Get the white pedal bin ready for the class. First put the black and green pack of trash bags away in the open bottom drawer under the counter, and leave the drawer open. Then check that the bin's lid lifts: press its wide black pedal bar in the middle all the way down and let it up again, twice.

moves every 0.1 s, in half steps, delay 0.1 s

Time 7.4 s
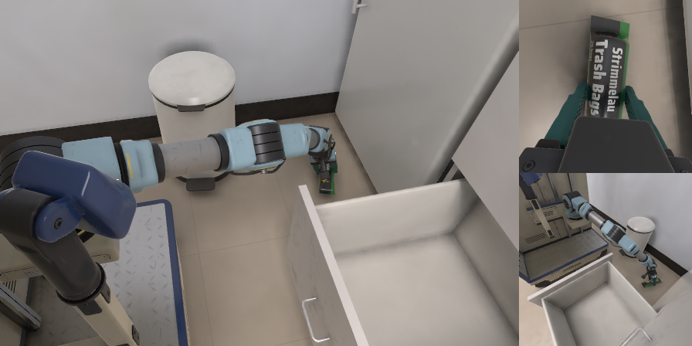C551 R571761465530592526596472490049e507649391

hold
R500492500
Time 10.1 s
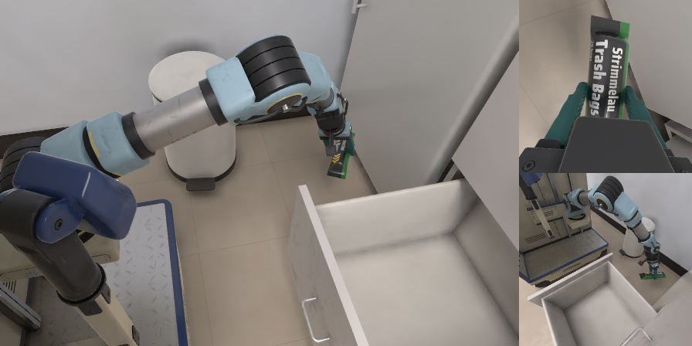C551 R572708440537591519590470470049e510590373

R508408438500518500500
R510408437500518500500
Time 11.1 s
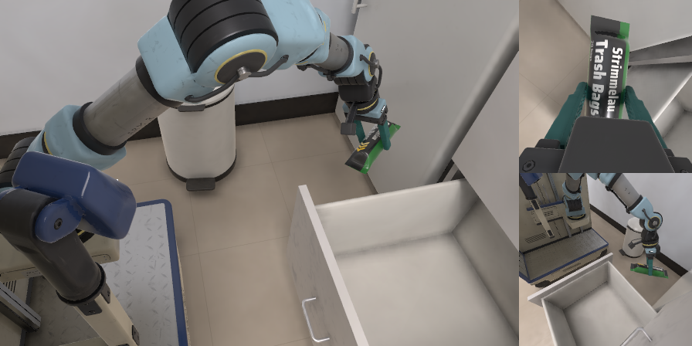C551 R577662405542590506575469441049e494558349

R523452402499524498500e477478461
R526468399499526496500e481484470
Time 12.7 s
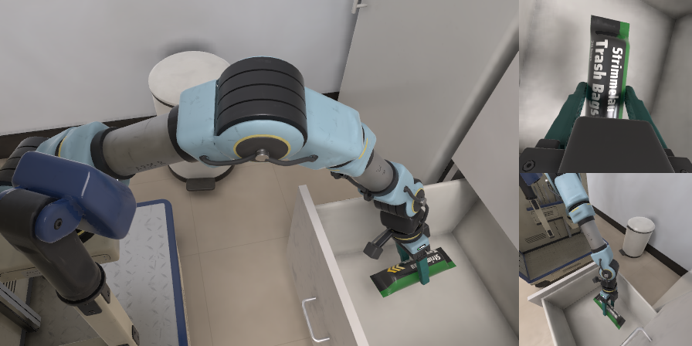C551 R595698340539591485535470411049e507577334

R505594480501504502500
R504586484501504502500
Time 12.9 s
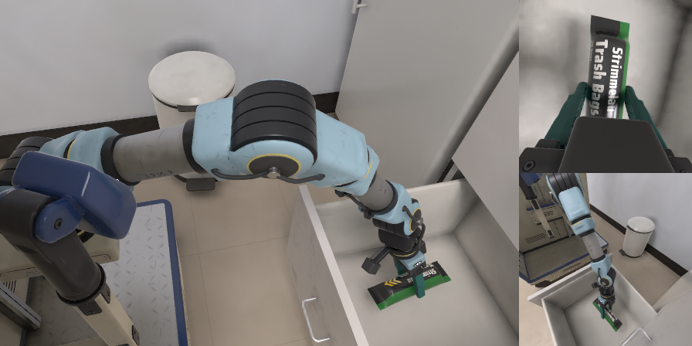C551 R595709338538591485534471411049e511585334

R502566491
R501542496
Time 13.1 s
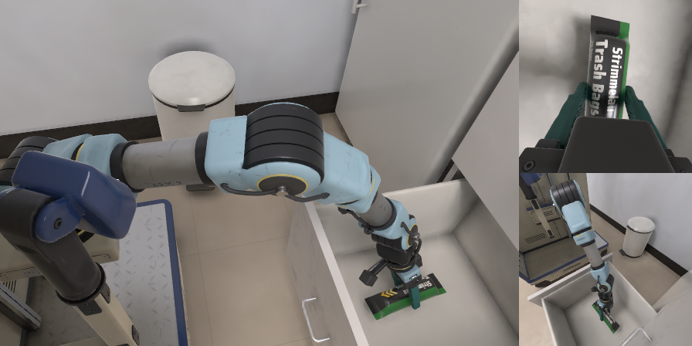C551 R596719336537592485533472410049e514593334

R500526500
R500518500
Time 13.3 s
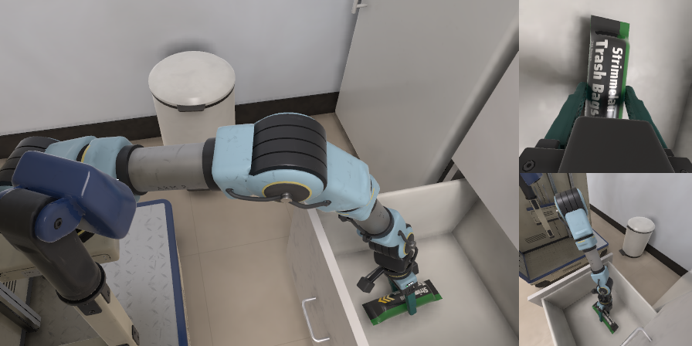C551 R596724335537592484533472410049e516596335

R499508498
hold
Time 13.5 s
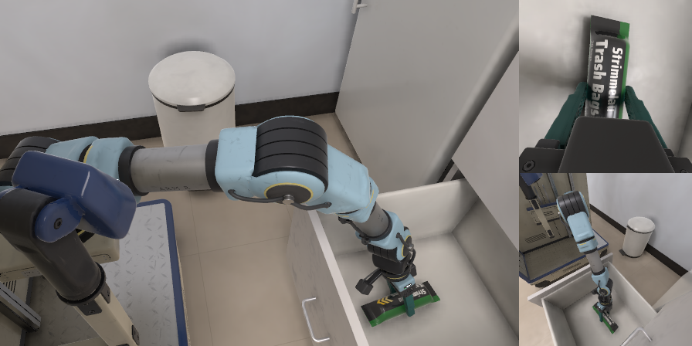C551 R596727335537592484533471410049e516598336

hold
R500500500500500500521
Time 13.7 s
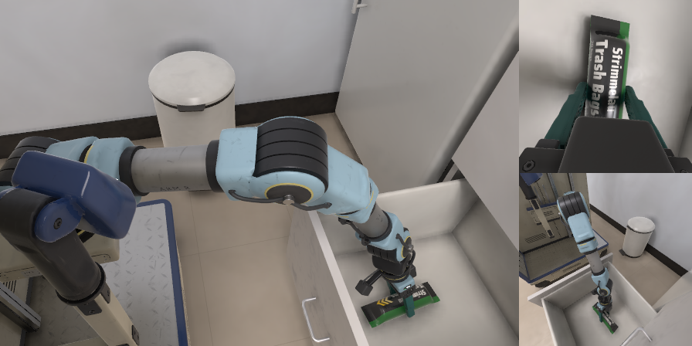C551 R596727335537592484533471410049e516599336

hold
hold
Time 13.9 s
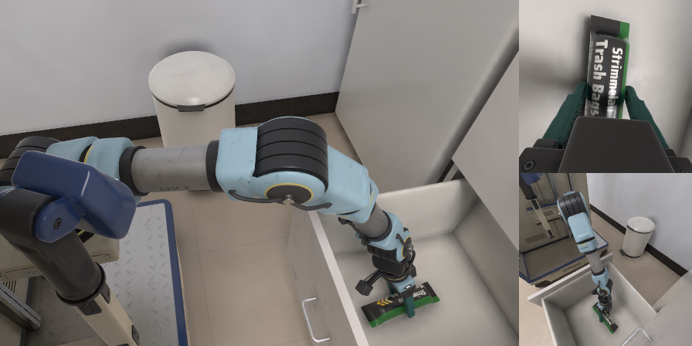C551 R596727335537592484533471410056e516599336

R498498501
hold
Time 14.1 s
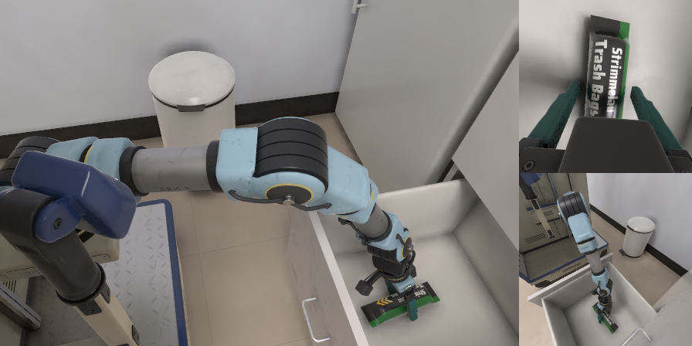C551 R596727335537592484533471410070e516599336

hold
hold
R493470504
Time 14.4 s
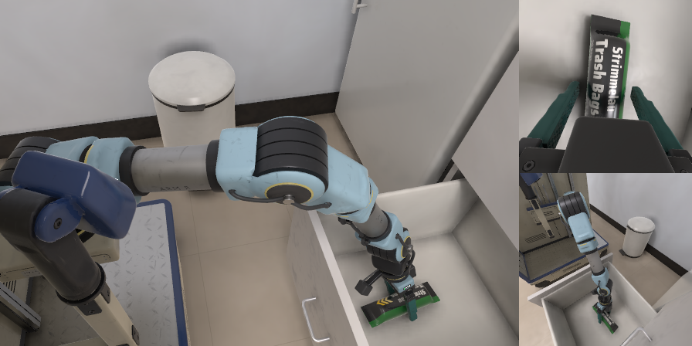C551 R596727335537592484533471410070e516599336

R486440510
R484414517500496500500
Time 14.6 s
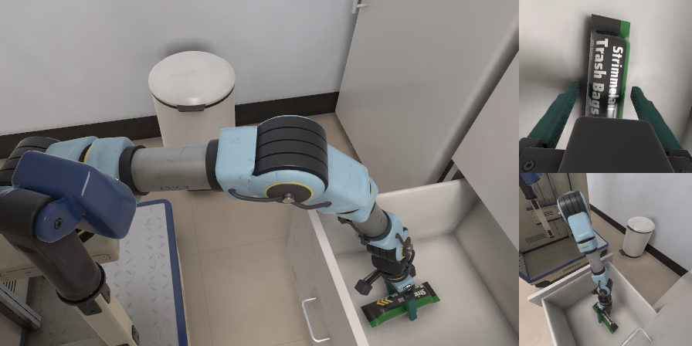C551 R595725336537592484533471410070e516597336

R483402521498494501500e466422489
R486394525496494501500
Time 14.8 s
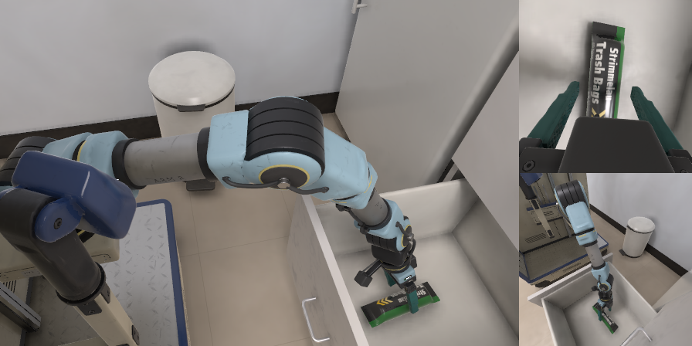C551 R594716337537592485534471410070e513589336

R489394528496494501500
R495396533496492501500
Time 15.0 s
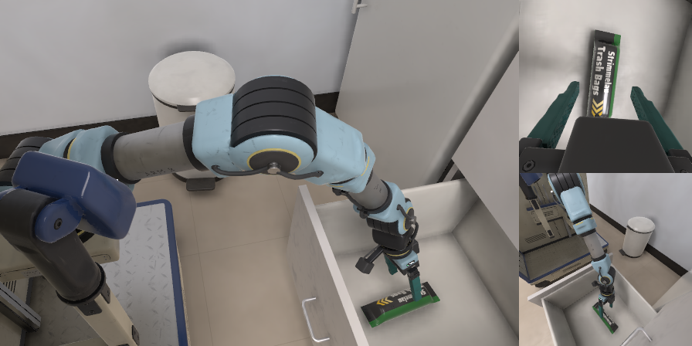C551 R592705340538591484536470412070e509580335

R499396534494490502460
R499394535494488500460e464448498
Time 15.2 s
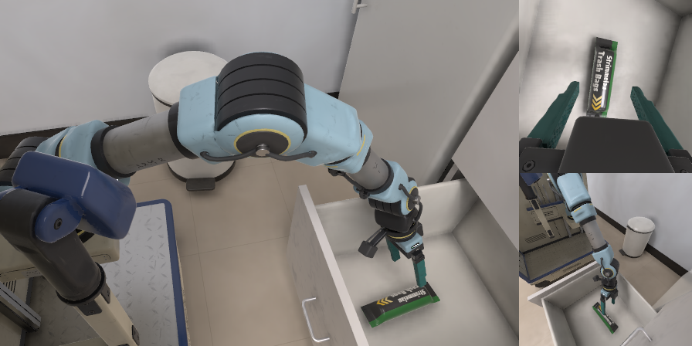C551 R591694343538591484538469413070e505573336

R499398540494488500460e464452498
R492402546496486501460e464452506
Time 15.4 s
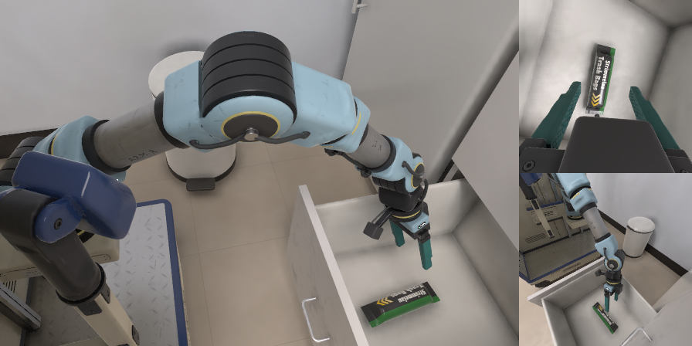C551 R591683347538591484542467416061e501567336

R482410555496484501460e459448524
R466420565498480501460e454446527
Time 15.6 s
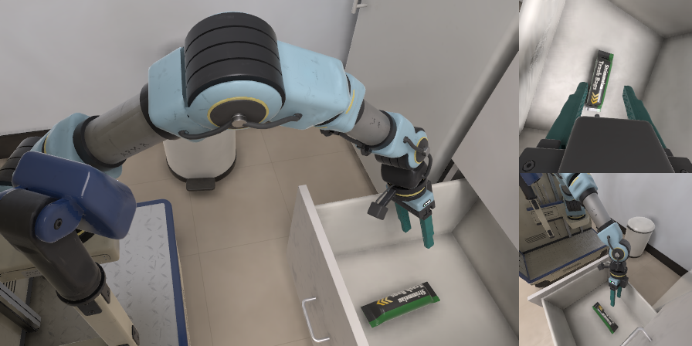C551 R591672352539591484546466418043e497562336

R451436572500478500466e451450518
R436456576504478501500
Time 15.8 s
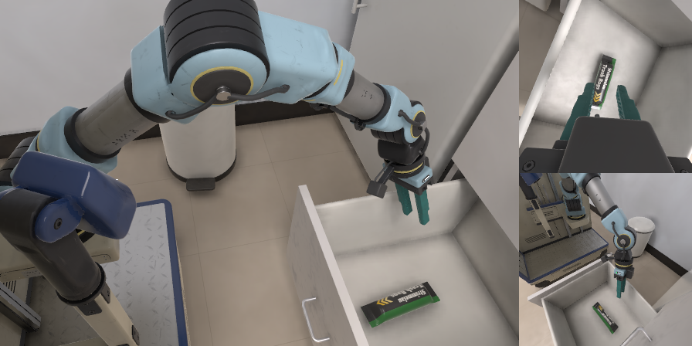C551 R587664359540591486552465422025e492556339

R426478577504478501500
R419494576507476502500
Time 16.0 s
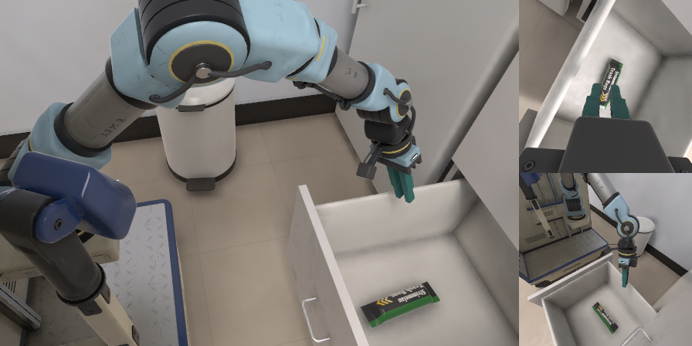C551 R581659367541591490558466426007e487551341

R416506573509476504500
R413514570511478503500
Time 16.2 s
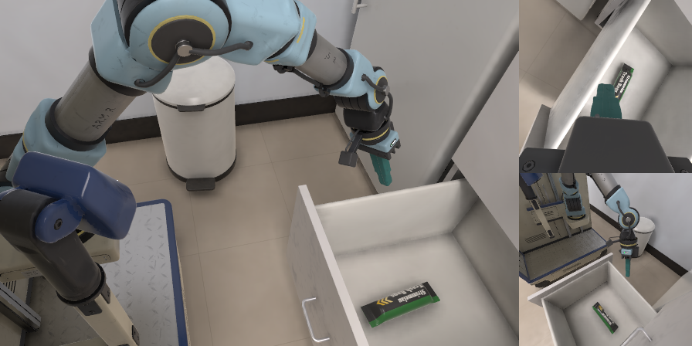C551 R572658375541591496565467431000e482547343

R410520566511476503500
R407528563512474505500e484486494
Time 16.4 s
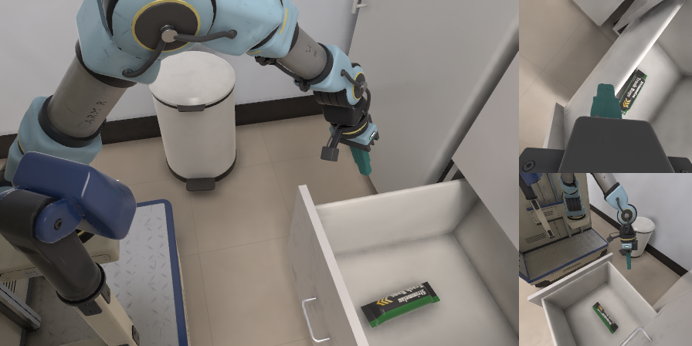C551 R563659383541591503571470436000e478544344

R408532559515474508500e492494488
R408538557515474508500e497500490
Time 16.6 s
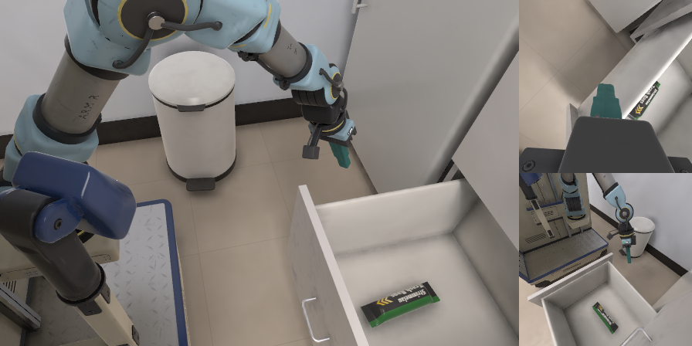C551 R553662390539592510577474442000e476542344

R407540555515474508500e504504493
R406544549517474510500e512508492
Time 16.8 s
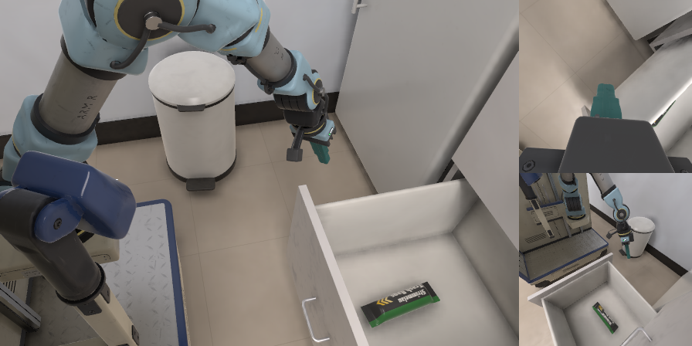C551 R544666396535592519583479448000e475542343

R408548544517474510500
R408552542515474510500
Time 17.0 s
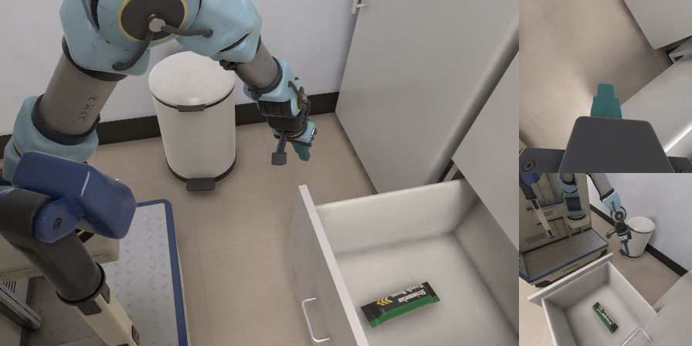C551 R533671402529592527588485455000e476542343

R406554545513474509500
R408554544511476509500
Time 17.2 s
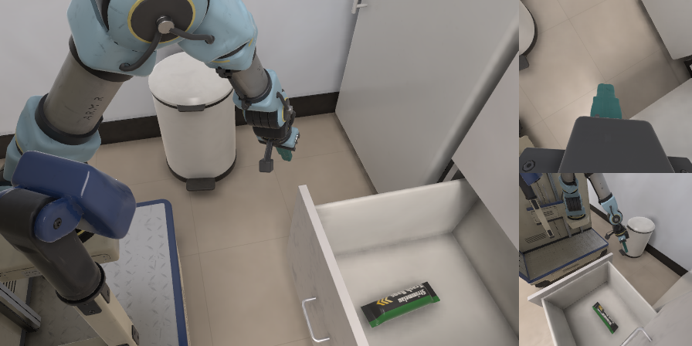C551 R524677406523591535593490463000e478544345

R410554543508478508500
R414556540506480507500
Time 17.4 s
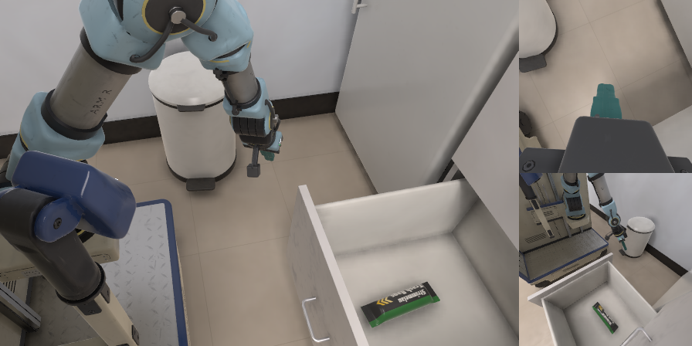C551 R514683411517590541596495472000e480545351

R412556543504482507500
R414558540504484505500
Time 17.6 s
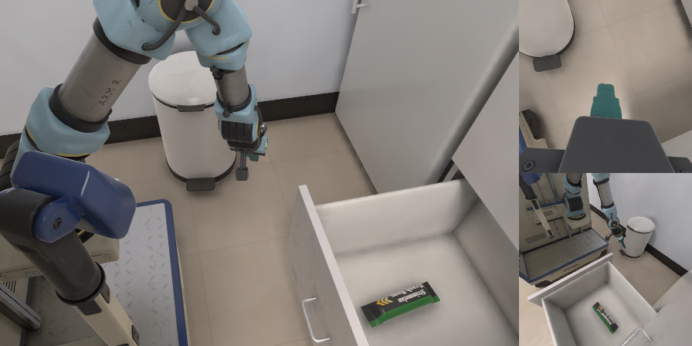C551 R504689416512589544598497479000e481547361

R416558540501484504500
R418558541499484504500
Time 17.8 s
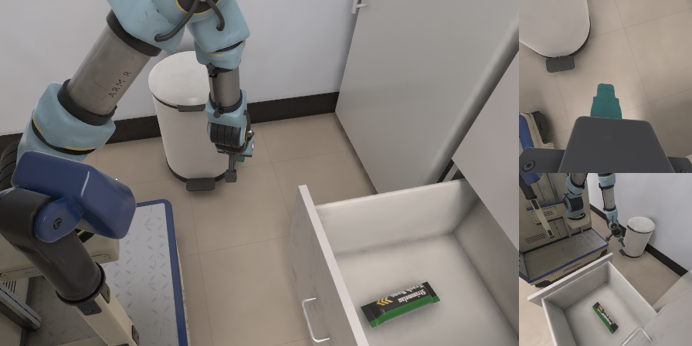C551 R495695420507589546599500485000e482551372

R419560543499486504500
R420564541499488502500
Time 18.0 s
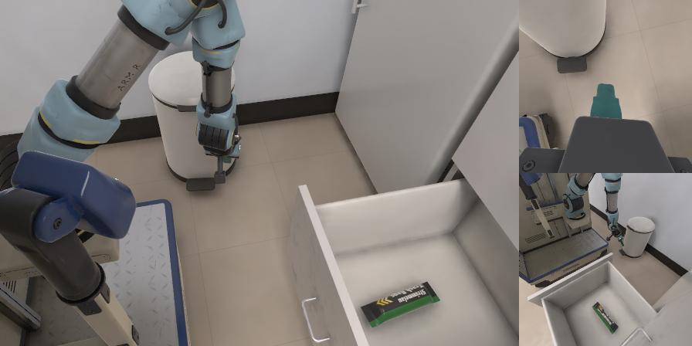C551 R486702425503589546600502491000e483556382

R422566540499488502500
R430570540499488502500
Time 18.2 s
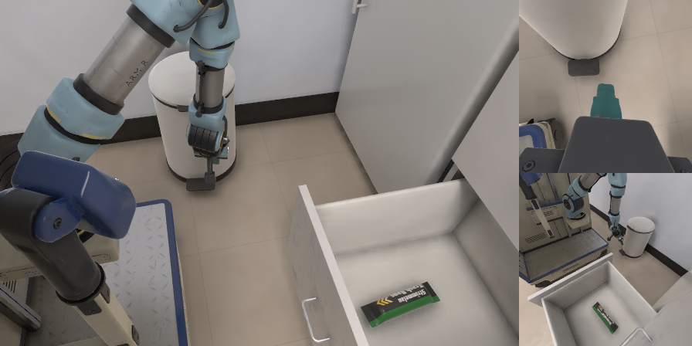C551 R478709429500589545600503496000e482562393

R438572540499490502500
R457564533501492502500
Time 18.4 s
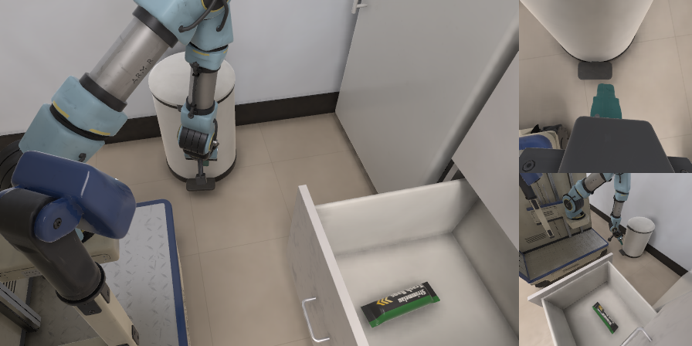C551 R470716434497589545600504500000e481569403

R473552524
R489528511500498500500
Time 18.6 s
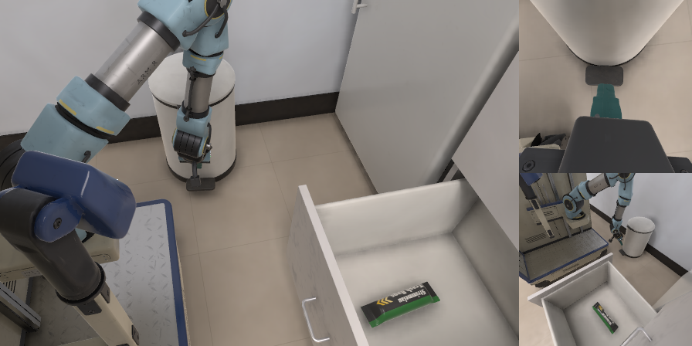C551 R465724438494589544600504504000e480577411

hold
R500498500
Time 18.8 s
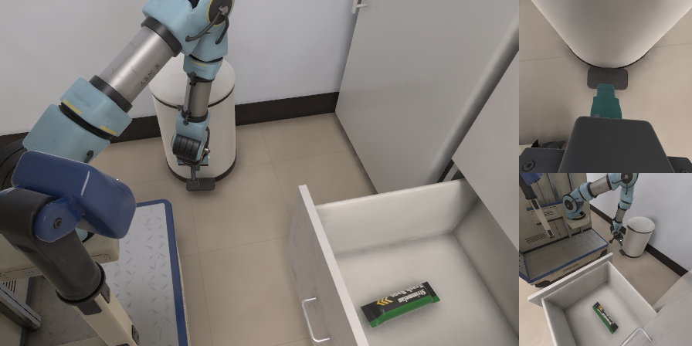C551 R463728439494589544600505504000e480581414

hold
R500502500
R499520504
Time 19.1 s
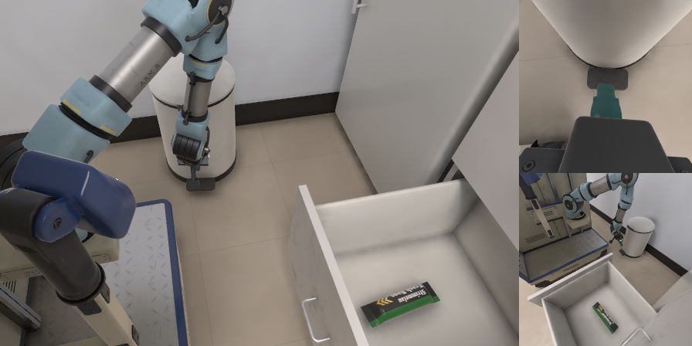C551 R463728439494589544600504505000e480581414

R499542511500498500500
R500562516
